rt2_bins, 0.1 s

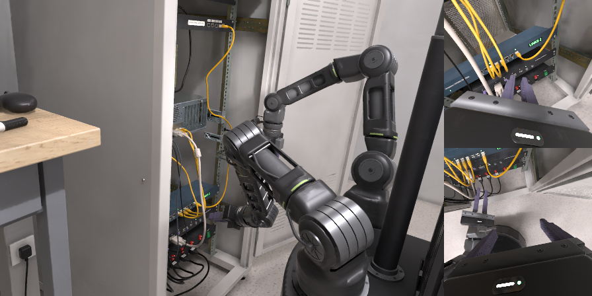R 427 -299 619, 0 0 -100, 0 -100 0, 110. L 554 -170 437, 85 -22 -47, -46 -75 -48, 17. Camera -50 819 1111, 49 -81 -33, -84 -54 8

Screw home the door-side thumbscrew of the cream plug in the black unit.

0 128 128 121 128 128 128 0 128 128 121 128 128 128 216
